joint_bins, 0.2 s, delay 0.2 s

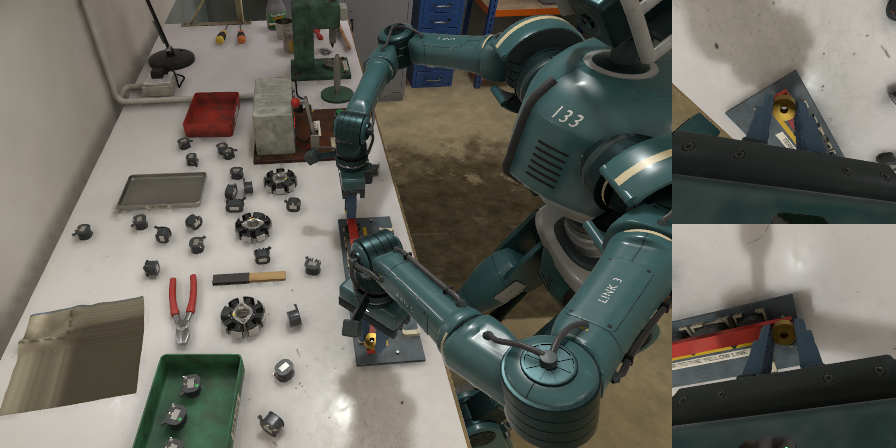R joints 78 47 -95 112 -103 82 66, 405 -182 855, 0 -1 -100, 0 -100 1, 25. L joints 83 45 -101 112 80 -78 -66, 405 171 855, -1 1 -100, 71 -70 -1, 25. Torso joints 386. Base. Camera 504 659 1568, -6 -74 -67, -100 8 -1

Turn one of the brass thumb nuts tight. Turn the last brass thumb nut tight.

128 128 128 128 128 128 130 1 128 128 128 128 128 128 128 0 128 128 128 128
